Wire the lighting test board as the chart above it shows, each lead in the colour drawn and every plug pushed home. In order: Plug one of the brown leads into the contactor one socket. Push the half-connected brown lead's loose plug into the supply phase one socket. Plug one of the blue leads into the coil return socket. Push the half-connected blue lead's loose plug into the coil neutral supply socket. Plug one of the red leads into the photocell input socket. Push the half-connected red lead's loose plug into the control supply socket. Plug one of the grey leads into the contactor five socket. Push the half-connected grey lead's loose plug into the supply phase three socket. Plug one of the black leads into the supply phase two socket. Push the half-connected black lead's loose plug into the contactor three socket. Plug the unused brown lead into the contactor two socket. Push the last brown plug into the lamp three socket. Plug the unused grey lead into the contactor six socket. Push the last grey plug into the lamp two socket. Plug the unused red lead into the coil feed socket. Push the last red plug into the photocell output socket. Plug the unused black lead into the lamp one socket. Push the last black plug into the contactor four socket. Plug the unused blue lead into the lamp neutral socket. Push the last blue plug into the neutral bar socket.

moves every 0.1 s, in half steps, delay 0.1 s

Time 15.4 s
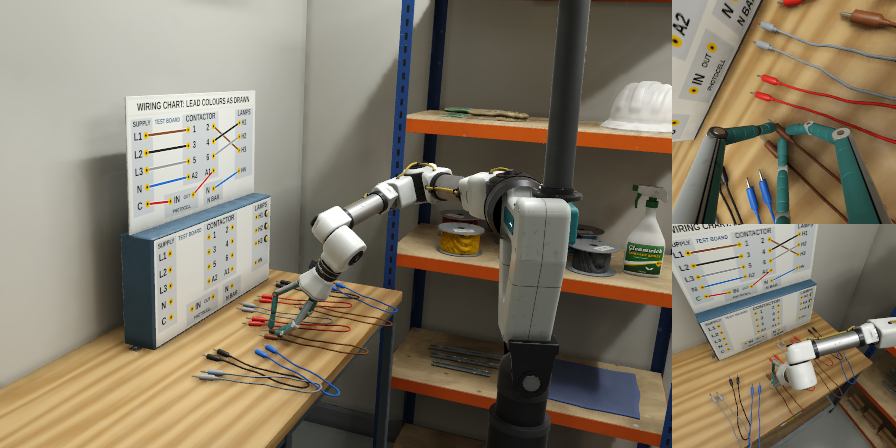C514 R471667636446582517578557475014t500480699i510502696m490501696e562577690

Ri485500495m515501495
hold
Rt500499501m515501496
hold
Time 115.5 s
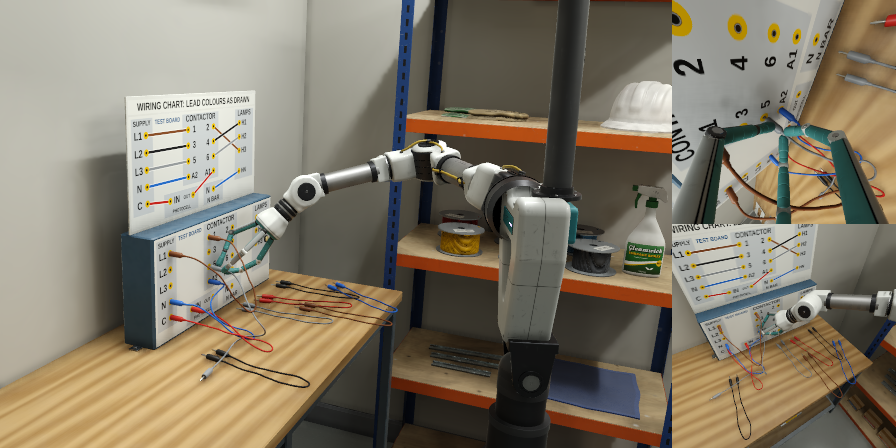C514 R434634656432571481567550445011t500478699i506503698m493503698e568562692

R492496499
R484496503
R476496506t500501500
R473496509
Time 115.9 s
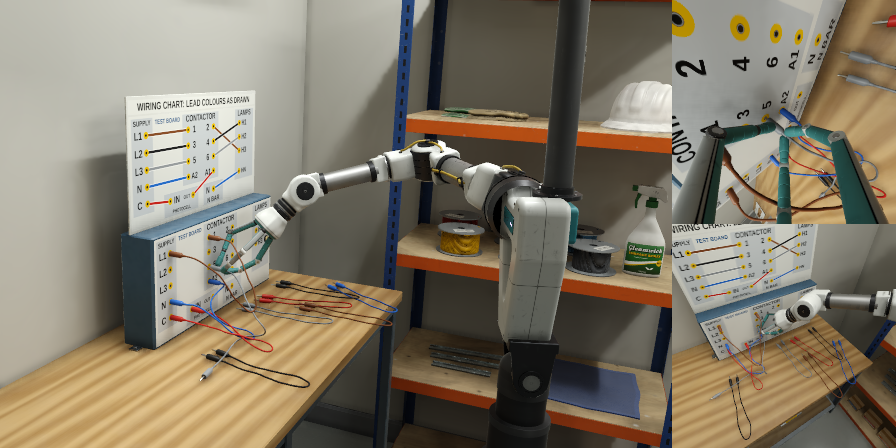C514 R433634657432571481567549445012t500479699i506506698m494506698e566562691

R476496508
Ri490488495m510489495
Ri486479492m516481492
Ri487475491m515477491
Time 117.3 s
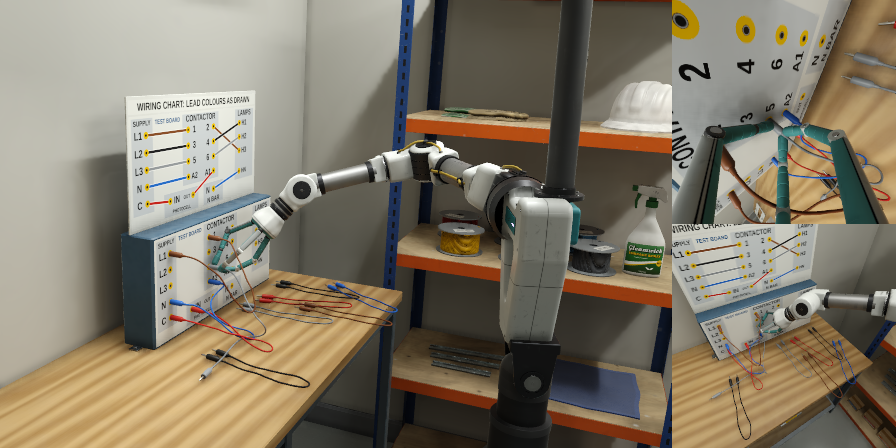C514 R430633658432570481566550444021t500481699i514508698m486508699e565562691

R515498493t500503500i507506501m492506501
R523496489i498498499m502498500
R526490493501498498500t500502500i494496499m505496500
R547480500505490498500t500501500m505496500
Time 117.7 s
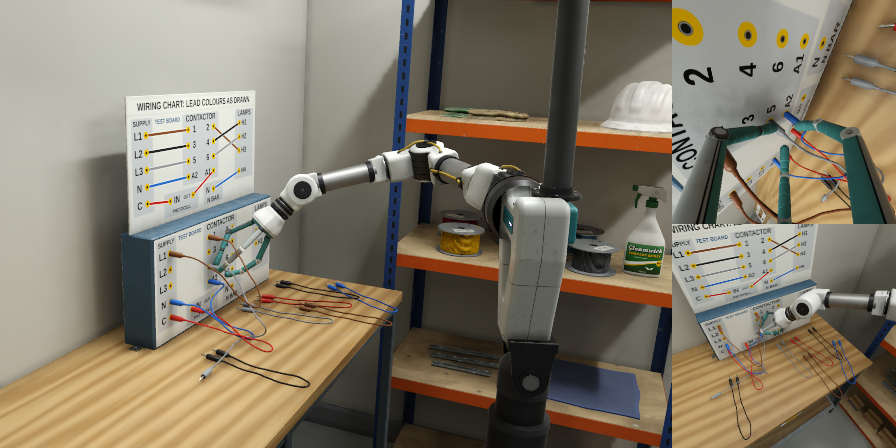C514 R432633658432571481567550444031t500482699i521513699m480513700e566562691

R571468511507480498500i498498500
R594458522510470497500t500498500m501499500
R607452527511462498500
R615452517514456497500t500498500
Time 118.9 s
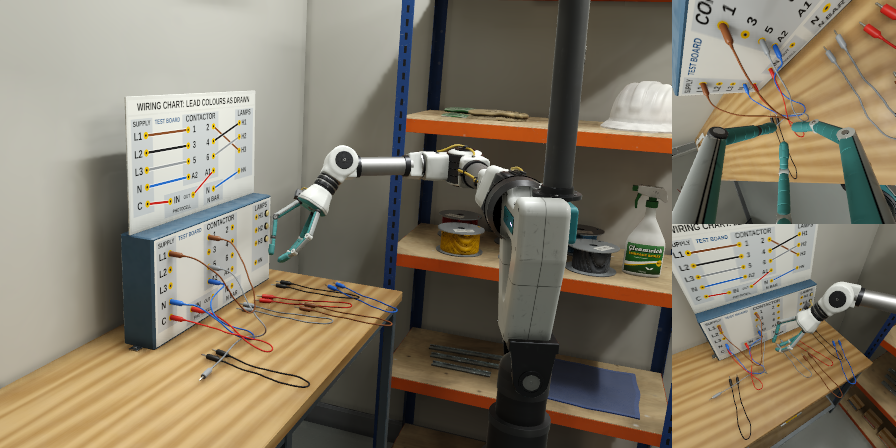C514 R470619641451578461584555504027t500480699i518510699m483510700e591566697

R487508372513454505500e420468486
R473518375512454507500e404466478
R460528381512454507500
R449536390512454509500
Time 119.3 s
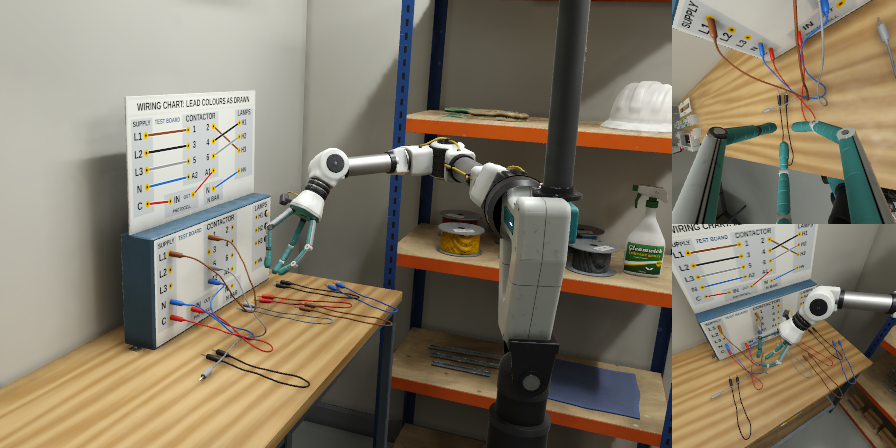C514 R468621621460580455578556529027t500480699i518510699m483510700e579561695

R442546396511454510500
R437556404511456510500
R435564410510456512500
R432574418510456512500
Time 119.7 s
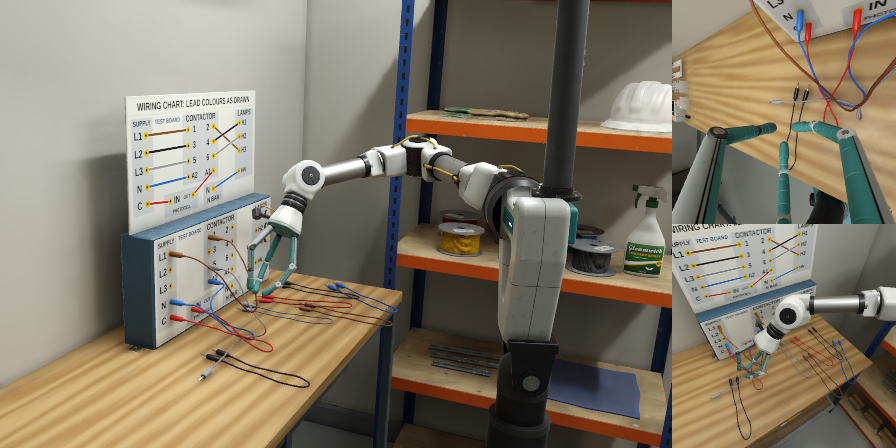C514 R459629604468581451565556551027t500480699i518510699m483510700e559559688

R435582423510454514500
R439588429508454514500e406548438
R441590434507456515500e415556437
R451584442506462513500
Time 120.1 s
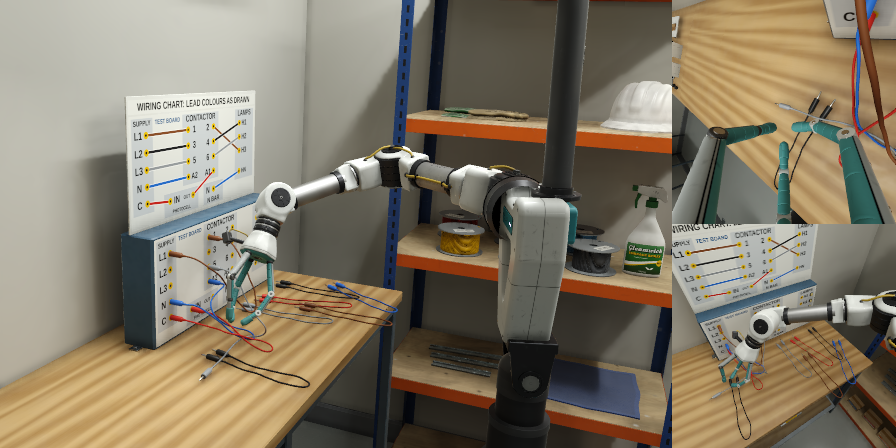C514 R449643592476582448545557569027t500480699i518510699m483510700e542565678

R460572451504470512500
R476548466504480508500
R488526481
hold
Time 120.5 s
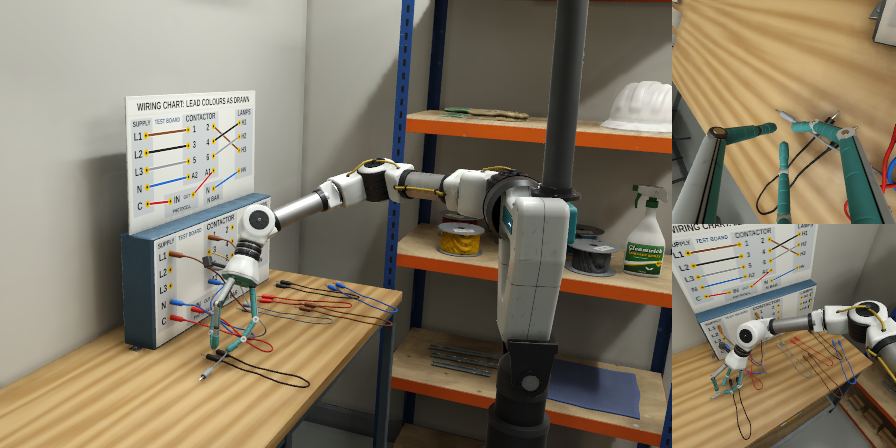C514 R443654584480582446530557576027t500480699i518510699m483510700e532573669

hold
R501500496
hold
hold
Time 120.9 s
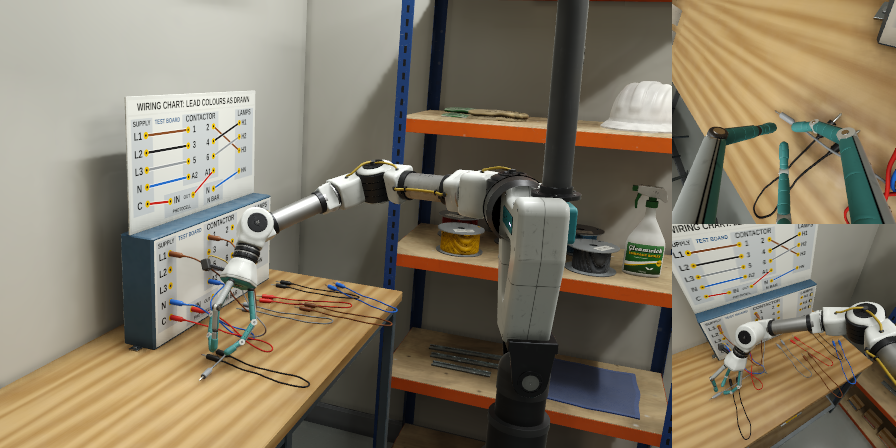C514 R442655584480582446529557577027t500480699i518510699m483510700e531574668

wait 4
R502496501
hold
hold
hold
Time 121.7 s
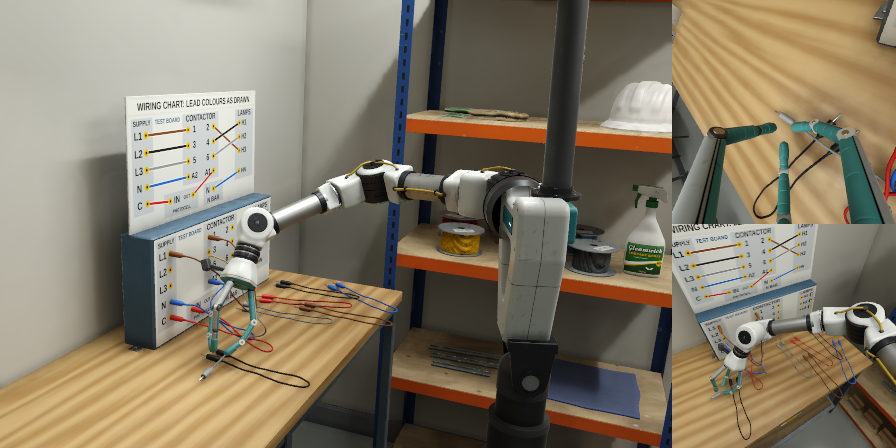C514 R442655584480582446529557577027t500480699i518510699m483510700e531574668

R501498496
hold
R500500494
R489512483499502502500
R479528469499504502500
R473540463500506500500
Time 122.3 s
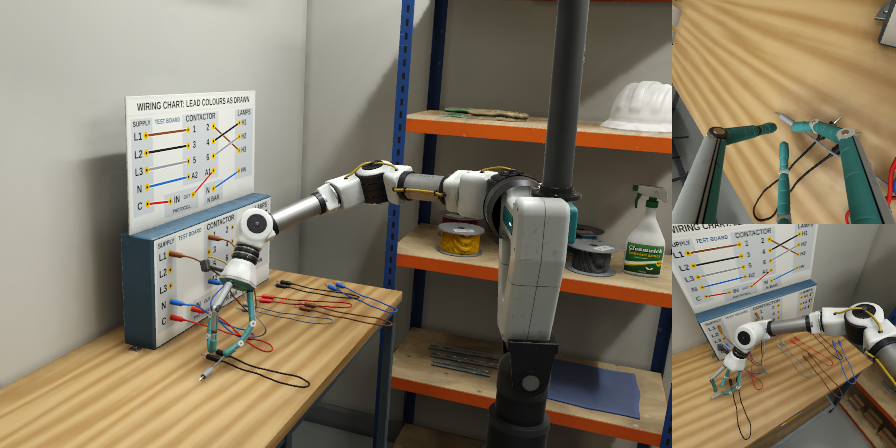C514 R441656583480582446529557577027t500480699i518510699m483510700e530574668

R476544466500506500500
R485544477
R494540487
R498526495
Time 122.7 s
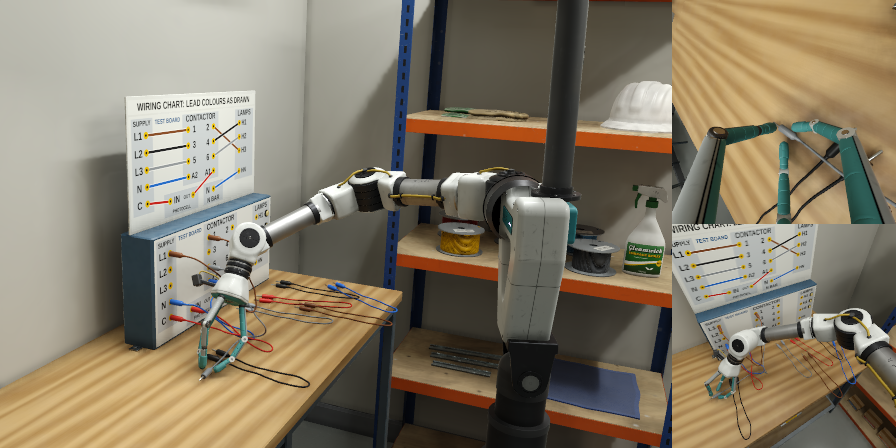C514 R437665578478582447531557576027t500480699i518510699m483510700e526579662

hold
R501506496
Ri501502501m500503500
Ri501503502m500504501
Ri502503502m500505501
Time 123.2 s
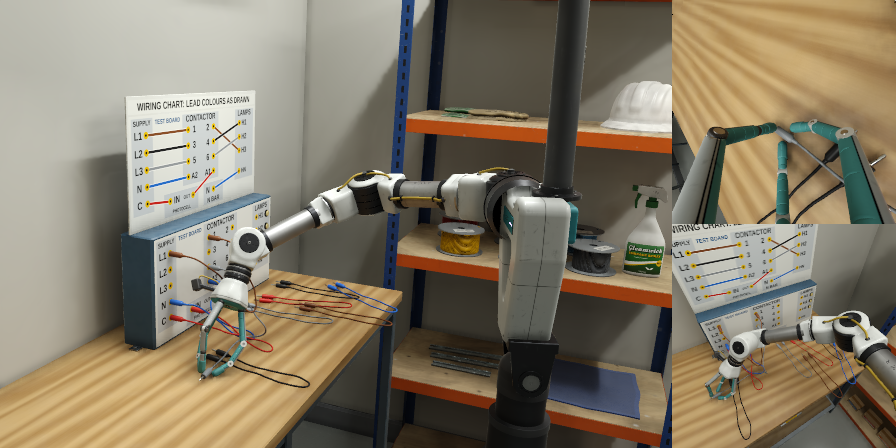C514 R437666578478582447531558575024t500480699i516508699m483507699e526580662

R503498497i502504502
R503486497m500505501
R508472503i503505501m500506501
R516458514i502504501
R521448523i501500500m499500500
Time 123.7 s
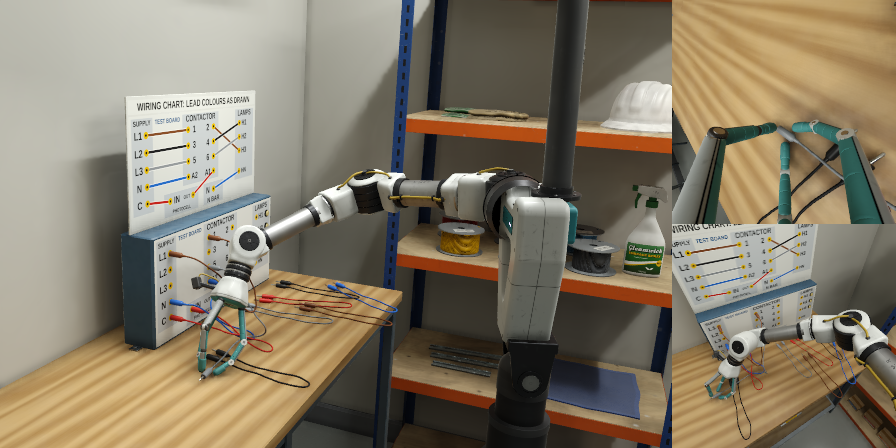C514 R437664578478582447531557576028t500480699i518512700m483513700e526579662

R527450531i499498500m500497500
R525458526i499498499m500497500
R517472519
R510484508
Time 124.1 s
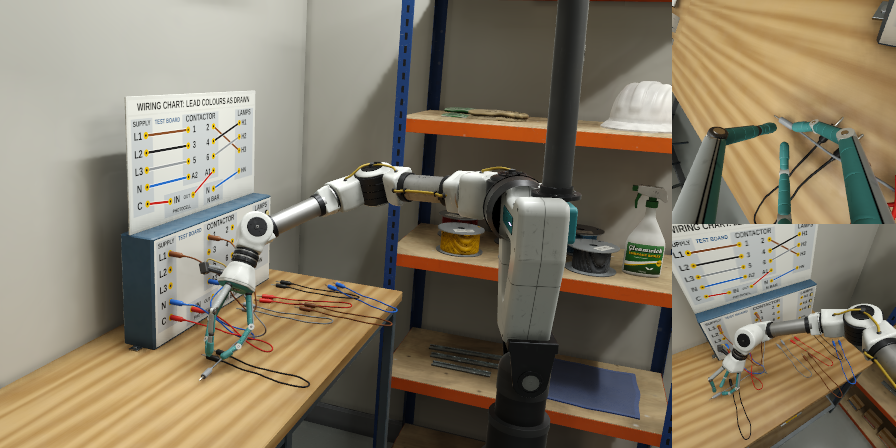C514 R441656583478582447531558576027t500480699i518510700m483511700e530575668

hold
R503494499
hold
hold
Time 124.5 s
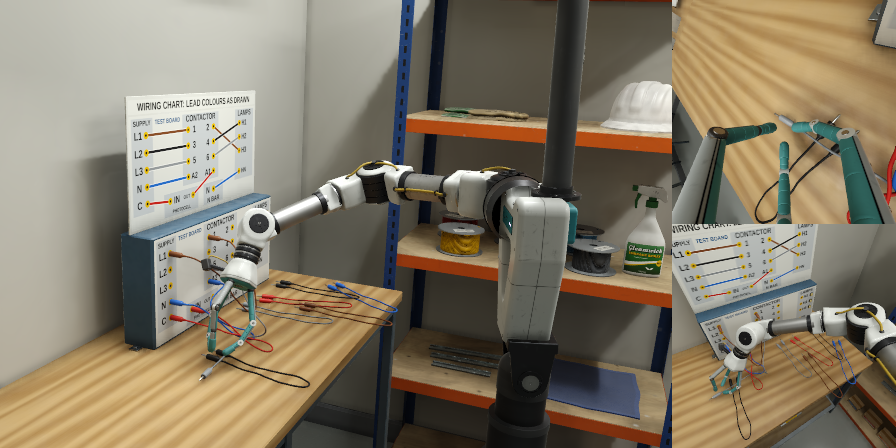C514 R441655584478582447531558576027t500480699i517510699m483510700e531574669

hold
R497504490500498500500t500502500i498499500m503498500
R491512484500496500500t500505500i493496500m505497500
R487518476500492500500i492495500
R486520476500492500500t500505500i496497500m505497500
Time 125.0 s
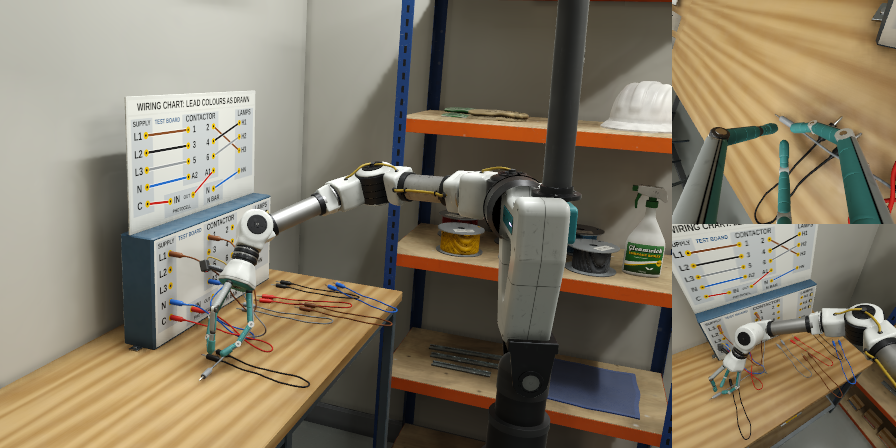C514 R440657582479582446530558576016t500485699i512507699m487508700e529576667

R486520476500492500500t500505500i497498500m504497500
R486520476502492501500t500501500m502499500
R490520481t500509497i486492495m512493495
R494520487t500502500i499500500m501499500e488512485
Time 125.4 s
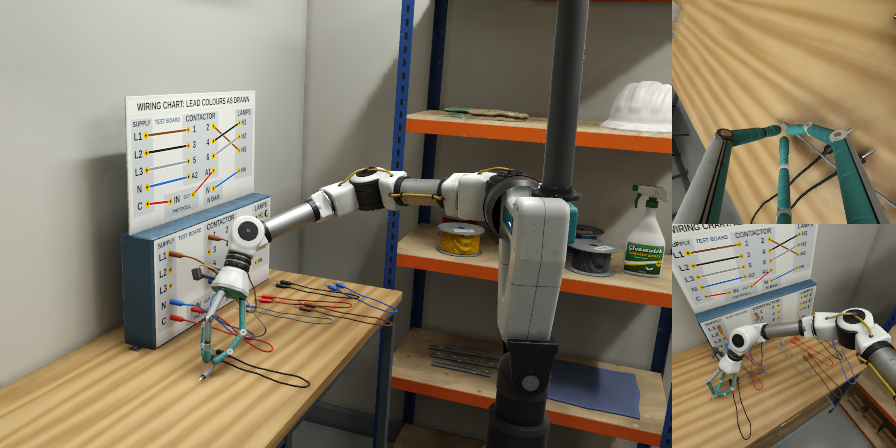C514 R438660579482582446526557578005t500489699i507504699m492505699e526578662

R498518493t500508497i492495496m510494496e495510492
R499516496t500498502i504503502m497502502e496510494
R501516496t500498501m497502501e498512495
R501516498
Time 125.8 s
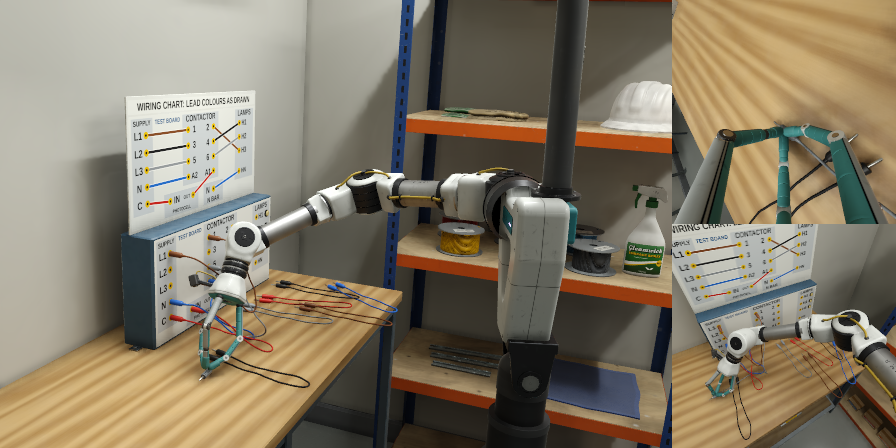C514 R437664578482582446526557578004t500491699i507504699m493503699e525580661

R498512499500508500500
R494508498500516500500m500502500
R492504497500528500500
R491502497500538500500i500502500m502503500
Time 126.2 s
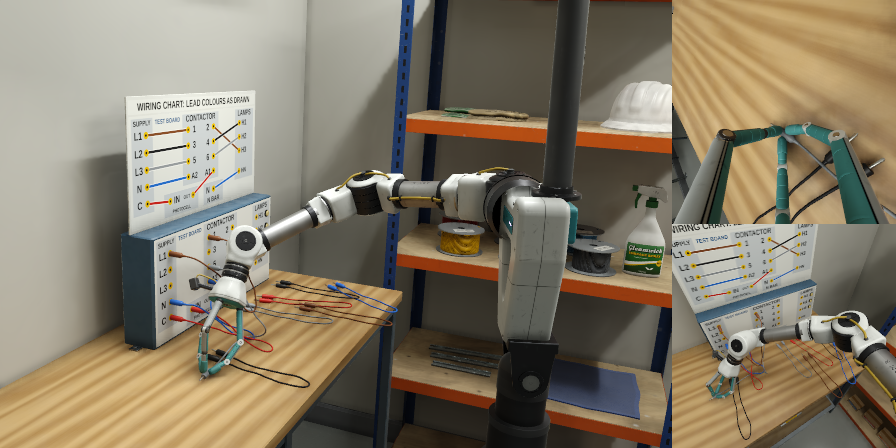C514 R436665578478582447531557576007t500490699i509504699m489503699e525579662

R488502498500546500500
R489502496500548500500m504504501
R491500497502536501500i500502500
Rm505504501
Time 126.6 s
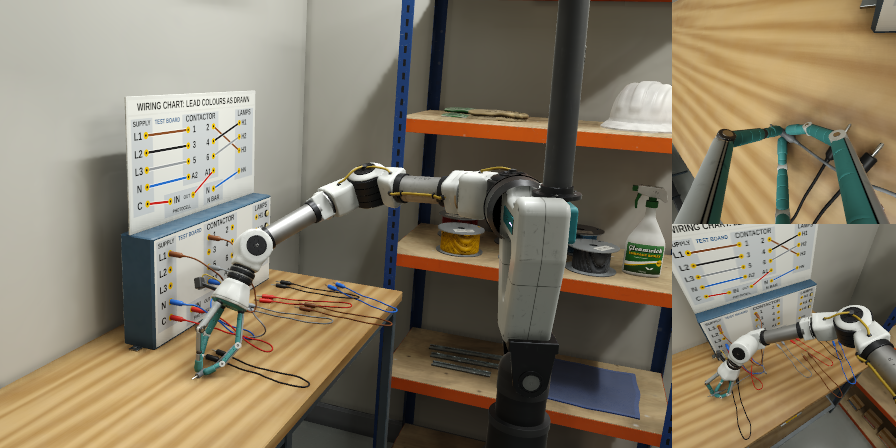C514 R434665578467582453547557567008t500490699i509504699m489504699e525575662

Ri499502500m505504500
R501502498500502500500
hold
Ri498501500m505504500
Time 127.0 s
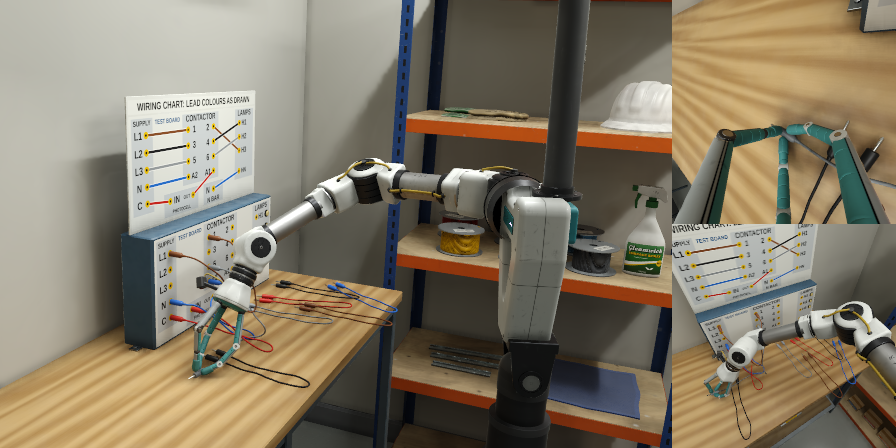C514 R433665578465582455551557564008t500490699i510505700m490505700e525572662

hold
R500498500t500494500i503504500m499507500
R502488501t500490500i507507499m494510499
R504478501499500502500i508507499m493510499
R511470506497500503500m493506500
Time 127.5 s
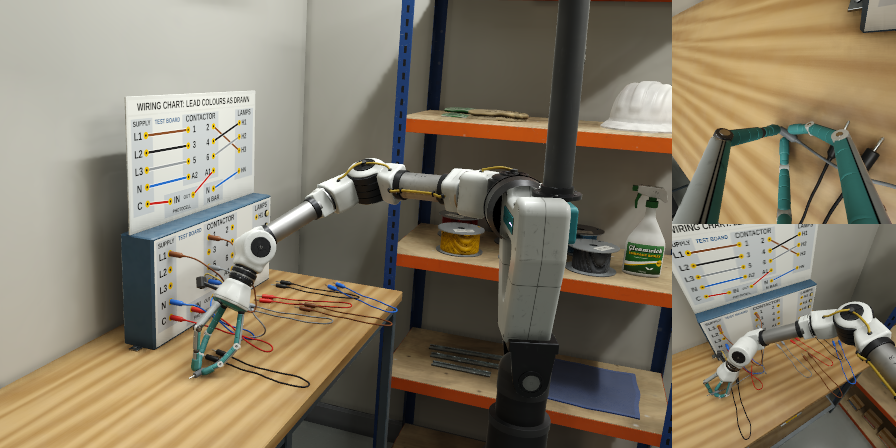C514 R433664579465582455551557564022t500483699i514510699m487512699e525572662

R519464511493500506500i502499500m497498500
R528466517491500507500m499495500
R531466520490500509500
R533468521488500509500i499499500m500498500
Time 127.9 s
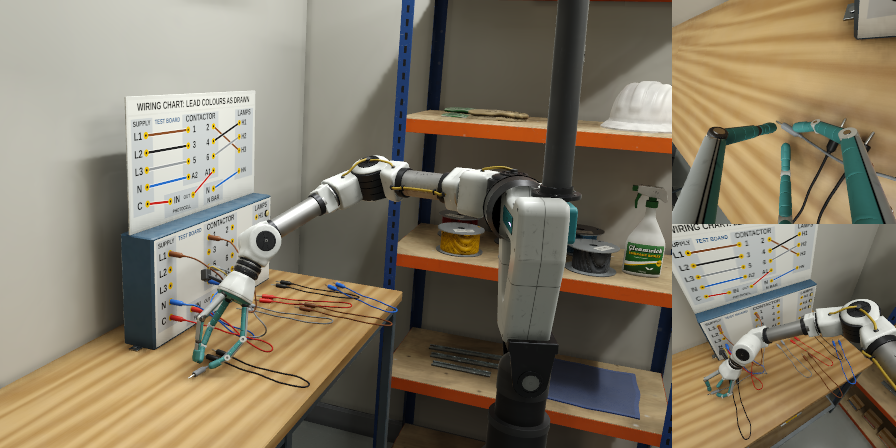C514 R435660580463580453549560563029t500480699i518511699m482512699e528571666

R528472517491500507500
R521482512
hold
hold
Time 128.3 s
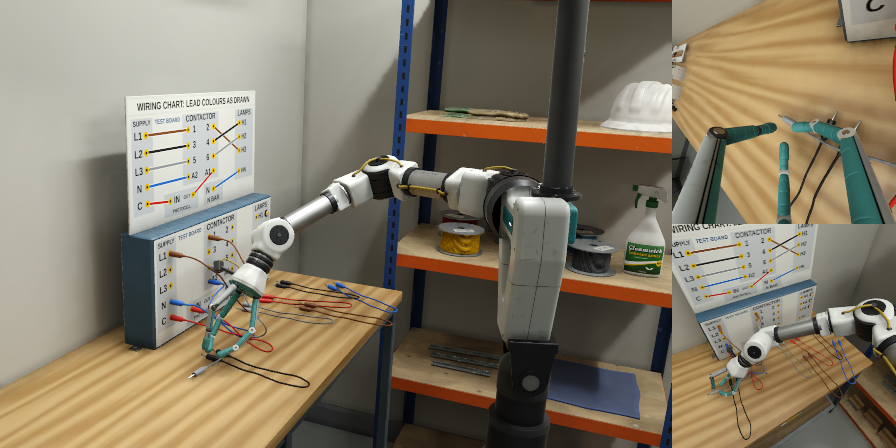C514 R439655583459576449547566559027t500480699i517510699m482510699e535571673

hold
R486512486506492496500
R470526478512486491500e453512455
R462540471515482488500
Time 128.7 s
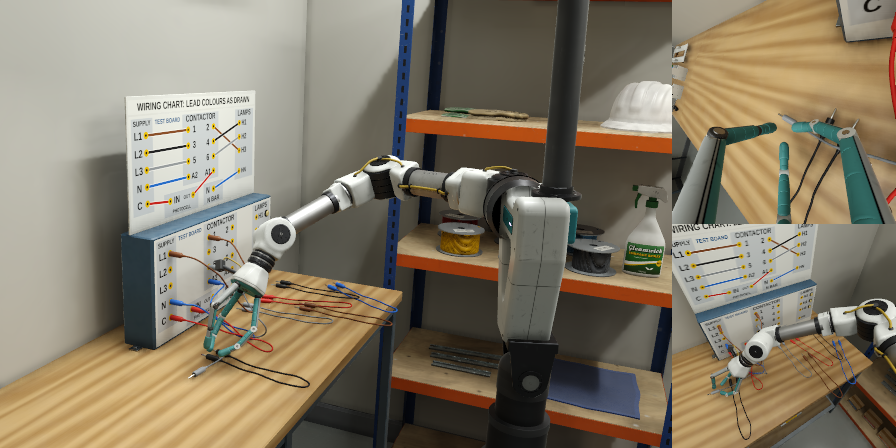C514 R439656583461576449546565561027t500480699i517510699m482510699e533572671

R465544472514486490500
R479542482
R493536491505496498500
R499526496
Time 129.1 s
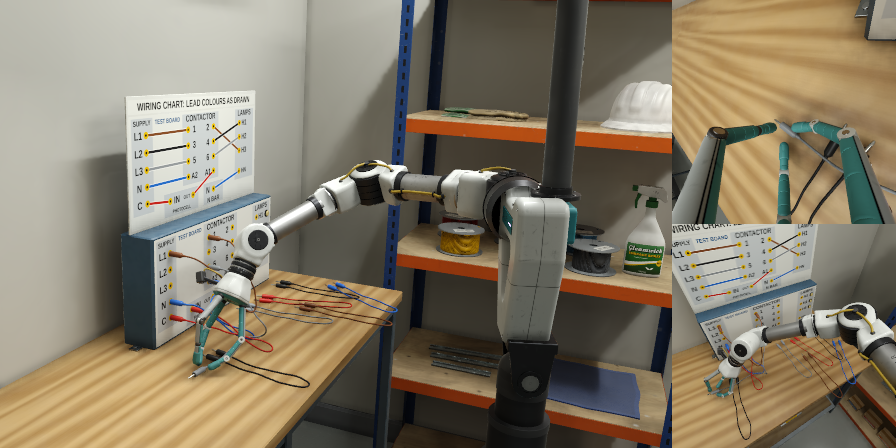C514 R434664579469582451544558568027t500480699i517510699m482510699e526575663

hold
Ri501501501
Rm500502501
Ri501502502
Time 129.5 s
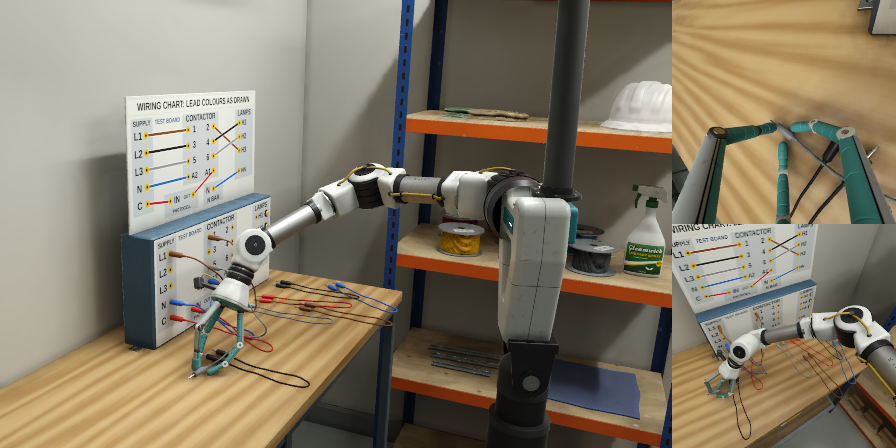C514 R434666580469582451544558569025t500480699i517508698m483508698e525576662

Ri501503502m500503502
Ri477488490m524488490
hold
R501502496i480490491
Ri484498495m515498495
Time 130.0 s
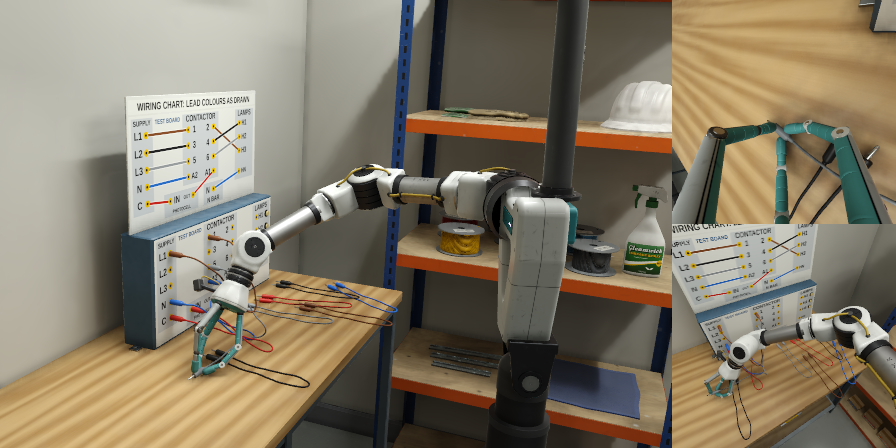C514 R434667579469582452544557569014t500479700i510500695m490500695e525576662

Ri484500496m515500496
Ri485500496m515501496
Ri485499495
hold
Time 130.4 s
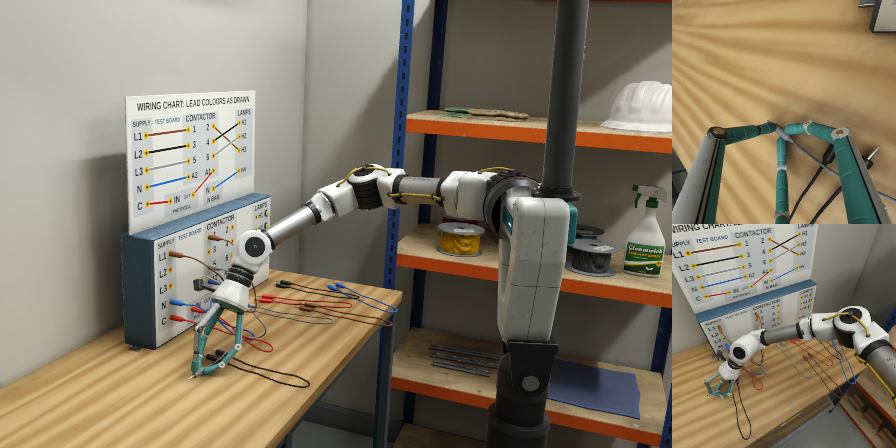C514 R434666579469582452544557569014t500480699i510502696m490502696e525576662

hold
hold
R504476501502508505500
R504456506507518511500
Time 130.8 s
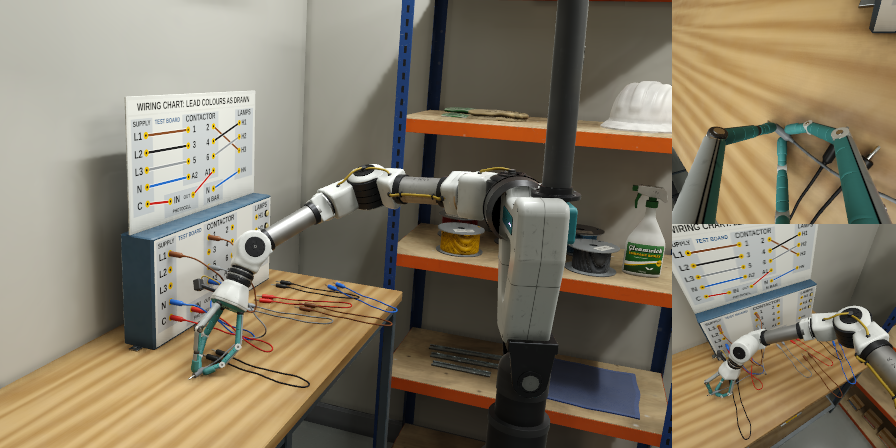C514 R434666580469582452545557569014t500480699i510502696m490502696e525576663

R502448513512528515500
R499456521515536518500e498404495
R495466524519540518500e492410482
R493468525519542518500e489424477
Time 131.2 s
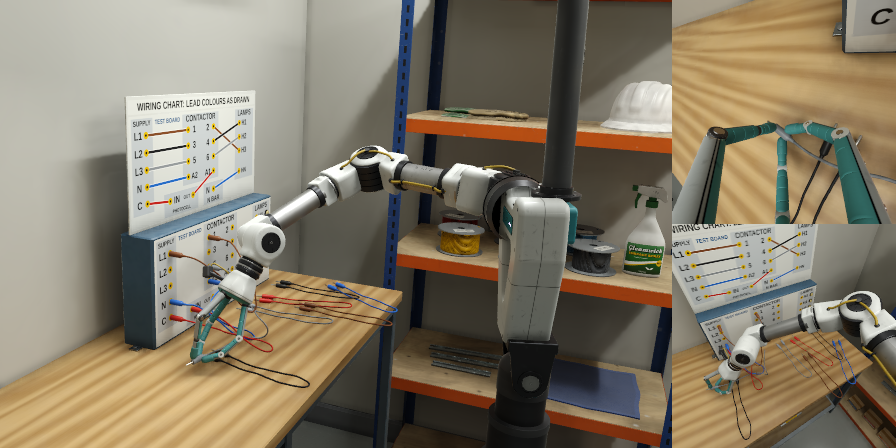C514 R432659584454581465551557565014t500480699i510502696m490503696e526561663

R491466524521542518500e486434469
R485464524522544516500e480444461
R477464521524544517500e472456449
R472466519524544515500e466466441
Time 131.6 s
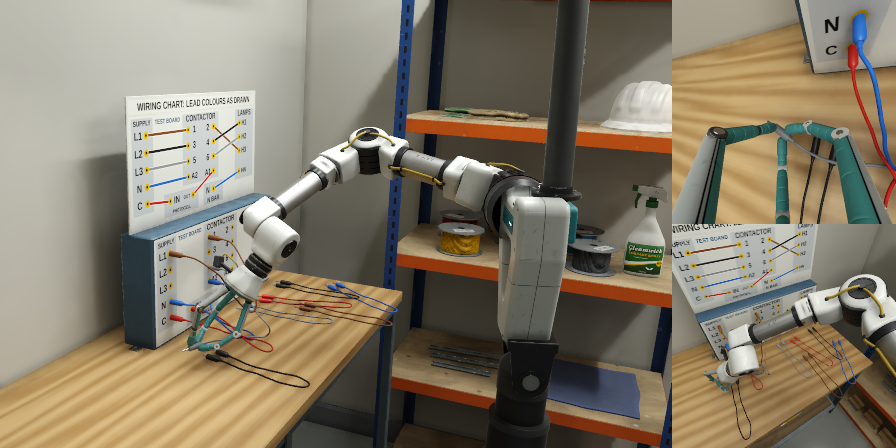C514 R429654589440579486560555558014t500480699i510502696m490503696e523551657

R470466517525544513500e463472433
R470466517526544512500
R476466519528544510500
R482466521528544510500
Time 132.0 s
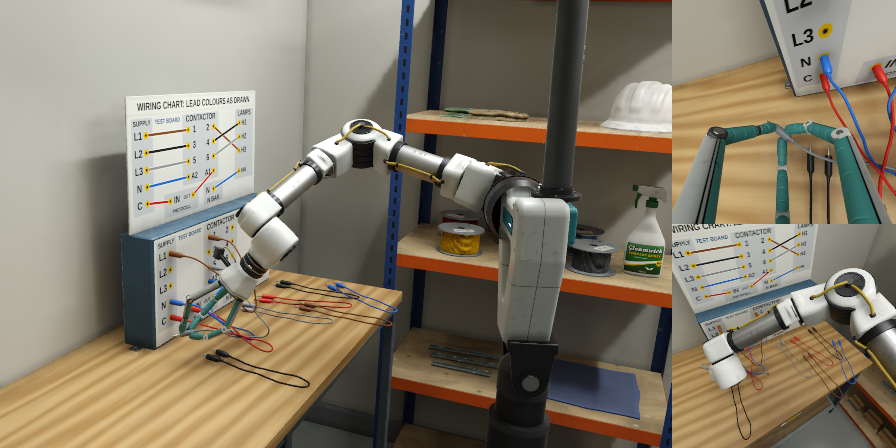C514 R425650594435576509568553551014t500480699i510502696m490503696e518547649

R487466523529544508500
R492466527528544506500
R497466526528542504500
R499468527527542501500
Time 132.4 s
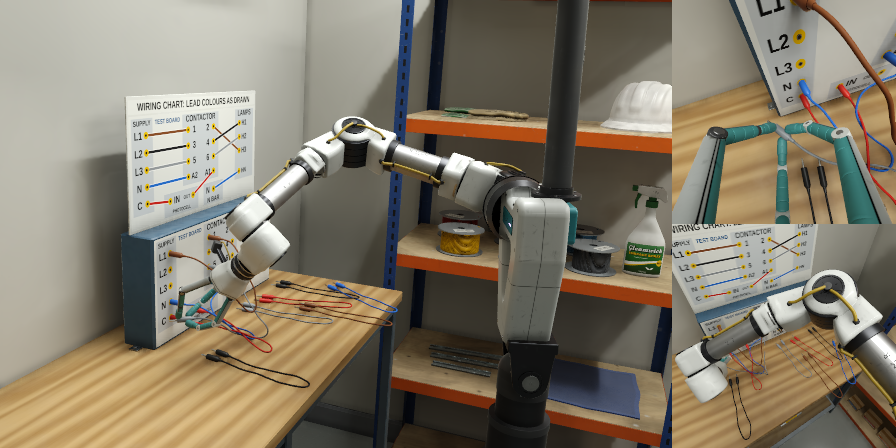C514 R422644600438570536577548541014t500480699i510502696m490503696e512545636

R500468528528542500500
R500468530528544500500
R499470532529544498500
R497470531529542496500
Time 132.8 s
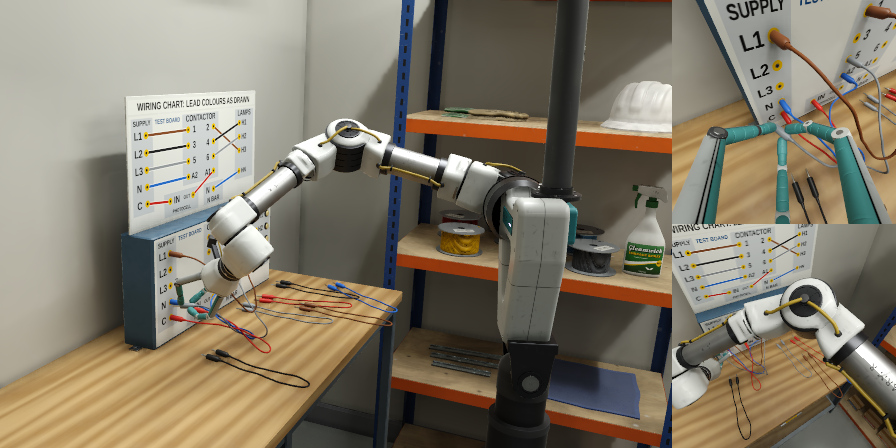C514 R422638607451561562587543527014t500480699i510502696m490503696e507547620

R493472531525538494500
R488474532521532495500
R487482525514522497500
R487490519
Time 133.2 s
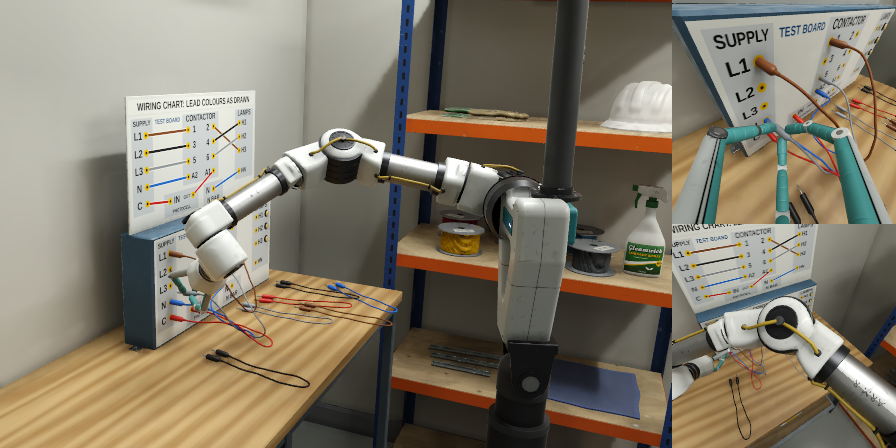C514 R422635613465554576591538515014t500480699i510502696m490503696e505550612

R488494509
R492496505
R493496502
hold
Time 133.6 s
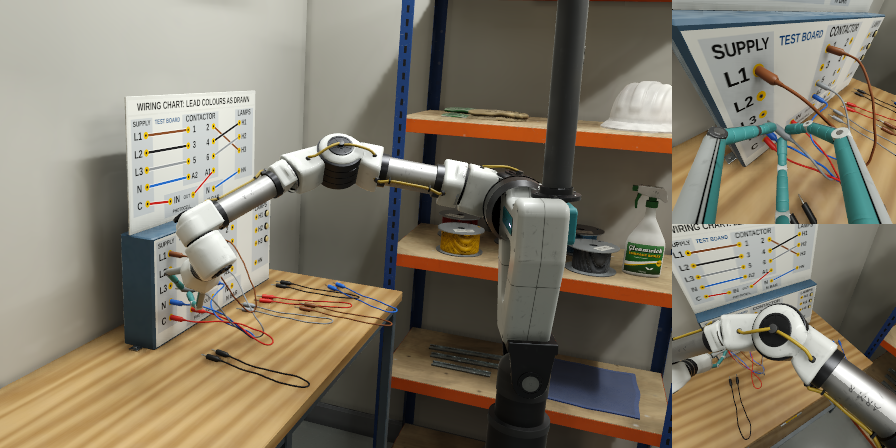C514 R420634615468553579592537513014t500480699i510502696m490503696e504553609

hold
hold
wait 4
R496496501504502508500
R490496503504504512500
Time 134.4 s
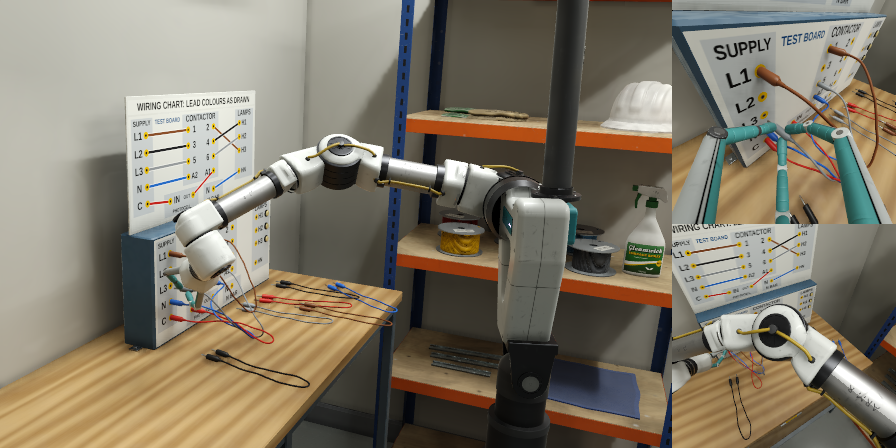C514 R419634615468553578592537513014t500480699i510502696m490503696e504553609

R485498505504504512500e496522492
R485496505e496526499
R486496503
R486496503
